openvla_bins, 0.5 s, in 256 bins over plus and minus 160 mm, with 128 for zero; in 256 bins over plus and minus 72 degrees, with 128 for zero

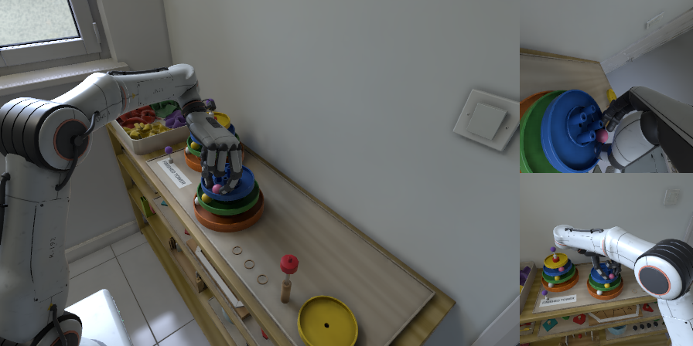R -114 31 826, -11 97 23, 85 21 -49, 33, tips 21 39 177, 34 93 178, 9 94 178, -14 58 92, -31 57 83. Base. Camera 663, 2 -79 -61

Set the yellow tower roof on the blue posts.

129 112 116 128 128 128 62 128 128 128 128 128 128 128 128 128 128 128 128 128 127 129 128 128 128
